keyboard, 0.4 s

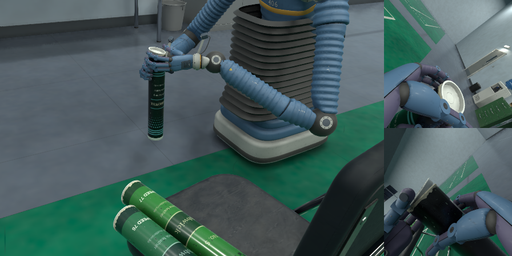R -87 581 1437, 38 -1 -92, -92 -1 -38, 69, tips 14 -1 144, 23 83 143, 6 83 143, -11 86 138. L -104 504 1457, -82 -8 57, 58 -16 80, 90, tips 16 10 143, 26 -88 143, 6 -102 142, -11 -102 137. Camera 1080, 3 50 86, 100 -7 0

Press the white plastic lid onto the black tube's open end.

R> x15 L> a1 r3 z6 thumb -2 5 0 index -1 -4 -1 middle 0 4 0 ring 0 3 0
